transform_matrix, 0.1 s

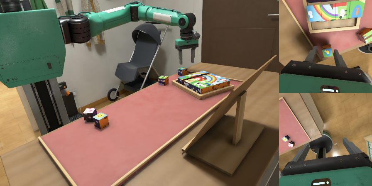R 515 -199 330, 0 0 -100, 0 -100 0, 110. L 285 743 95, -1 0 -100, -35 -94 0, 54. Base. Camera 1077 73 385, -83 38 -41, 46 88 -11
right matrix: 1.000 -0.001 -0.003 0.515 -0.001 -1.000 -0.002 -0.199 -0.003 0.002 -1.000 0.330; gripper: 0.110
left matrix: 0.938 -0.347 -0.013 0.285 -0.347 -0.938 0.005 0.743 -0.014 0.000 -1.000 0.095; gripper: 0.054
base: 0.000 0.000 0.000

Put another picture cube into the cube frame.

right matrix: 1.000 -0.001 -0.001 0.514 -0.001 -1.000 -0.001 -0.199 -0.001 0.001 -1.000 0.330
left matrix: 0.999 -0.031 -0.015 0.258 -0.031 -1.000 -0.001 0.740 -0.015 0.001 -1.000 0.089
